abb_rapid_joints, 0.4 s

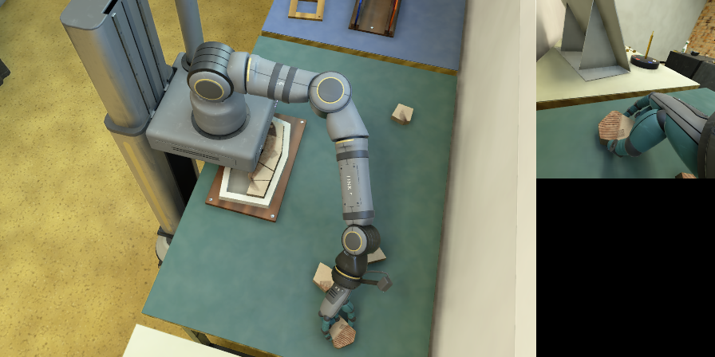R joints -7 87 -64 79 34 30 111, 465 -408 19, 40 -39 -83, -70 -72 0, 27, tips 13 12 104, 13 68 105, 5 36 55. Torso joints 568. Base. Camera 362 -627 1025, -13 47 -87, 96 27 0
MoveAbsJ [-7.1,86.5,-64.3,78.8,33.8,29.5,111.4], vmax, fine, tool0;
g_MoveTo 27.3;
Set_thumb [12.5,12.4,104.4];
Set_index [13.4,68.4,105.5];
Set_middle [5.4,36.3,55.5];
Set_torso [568.4];
Set_base [0.0,0.0,0.0];

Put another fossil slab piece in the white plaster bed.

MoveAbsJ [-11.8,79.5,-65.0,86.5,32.6,28.1,106.9], vmax, fine, tool0;
g_MoveTo 12.9;
Set_thumb [13.8,31.9,100.4];
Set_index [14.9,48.5,102.2];
Set_middle [5.4,37.3,53.2];
Set_base [-0.1,0.0,0.0];
